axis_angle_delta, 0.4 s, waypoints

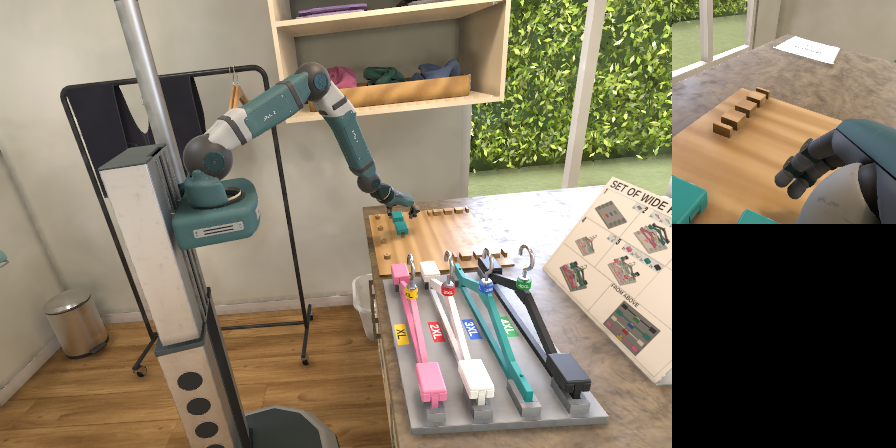R 648 236 77, 12 48 -87, 97 -25 0, 56, tips 15 11 125, 21 82 125, 5 82 125. Base. Camera 169 -946 603, 18 90 -39, 97 -24 -10

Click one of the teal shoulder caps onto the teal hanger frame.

position: 0.0 0.0 -3.0; rotation: -0.59 -0.45 -0.67 0.1; gripper: 5.6; thumb: 0.0 -0.1 0.0; index: 0.0 0.0 0.0; middle: 0.0 0.0 0.0
base: -0.1 0.0 0.0
